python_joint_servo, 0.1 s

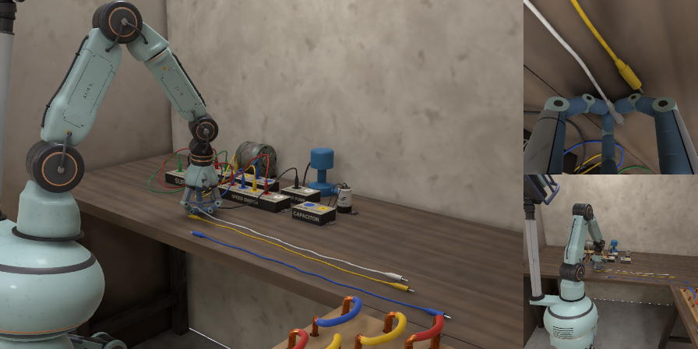R joints 19 12 126 17 34 -149, 340 -95 2, 0 10 -99, -43 90 9, 9, tips 0 -12 130, 12 8 131, -10 1 130. Torso joints 134. Base. Camera -755 -1312 560, 72 64 -26, 67 -75 -1
arm.servo_j([0.328, 0.211, 2.193, 0.301, 0.593, -2.597])
arm.gripper.move(0.009)
arm.move_thumb(0.000, -0.012, 0.130)
arm.move_index(0.012, 0.008, 0.131)
arm.move_middle(-0.010, 0.001, 0.130)
torso.move(0.134)
base.move(0.000, 0.000, 0.000)

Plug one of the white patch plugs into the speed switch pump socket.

arm.servo_j([0.330, 0.187, 2.187, 0.289, 0.623, -2.585])
arm.gripper.move(0.000)
arm.move_thumb(0.000, -0.009, 0.128)
arm.move_index(0.001, 0.001, 0.124)
arm.move_middle(0.000, 0.001, 0.124)
